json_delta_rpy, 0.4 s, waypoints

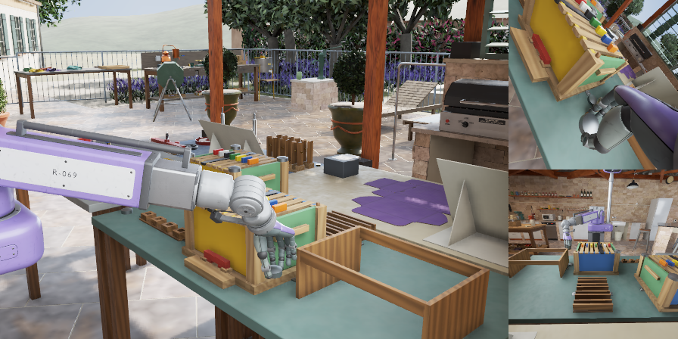R 570 -297 892, 5 -9 -99, 90 43 0, 35, tips 13 23 124, 21 73 124, 3 73 124, -13 82 120, -27 84 106. Base. Camera -146 -1085 1398, 62 74 -25, 76 -65 0

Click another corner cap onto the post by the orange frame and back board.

{"arm": {"position": {"x": 75.8, "y": 27.6, "z": 60.0}, "rotation": {"roll": -0.2, "pitch": 0.0, "yaw": 0.2}, "grip": 0.23, "thumb": {"thumb_x": 1.3, "thumb_y": 18.7, "thumb_z": -4.5}, "index": {"index_x": -0.2, "index_y": -5.8, "index_z": 0.0}, "middle": {"middle_x": 1.1, "middle_y": -9.2, "middle_z": -2.4}, "ring": {"ring_x": 0.0, "ring_y": 0.2, "ring_z": 0.0}, "little": {"little_x": -0.5, "little_y": 0.0, "little_z": -0.2}}, "base": {"forward": 0.1, "left": 0.0, "turn_left": 0.0}}
